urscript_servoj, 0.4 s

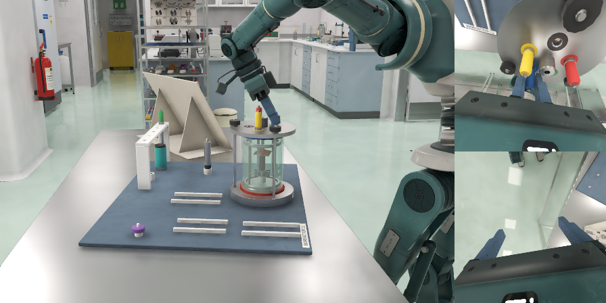R joints 117 30 -96 103 -65 92 -108, 407 -88 378, 0 0 -100, 0 100 0, 110. L joints 38 116 -61 116 -56 80 51, 199 437 228, -28 -38 -88, 81 -59 0, 18. Torso joints 466. Base. Camera -744 1142 474, 83 -49 -27, -51 -86 0
servoj([2.0460, 0.5274, -1.6785, 1.8007, -1.1424, 1.6103, -1.8808]) # right
rq_move(0) # right
servoj([0.6546, 2.0210, -1.0592, 2.0332, -0.9694, 1.4003, 0.8826]) # left
rq_move(213) # left
set_torso([0.466])
set_base([0.000, 0.000, 0.0000])

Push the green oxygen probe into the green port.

servoj([0.6558, 2.0241, -1.0549, 2.0341, -0.9665, 1.4050, 0.8840]) # left
rq_move(186) # left
set_base([0.000, 0.000, 0.0003])
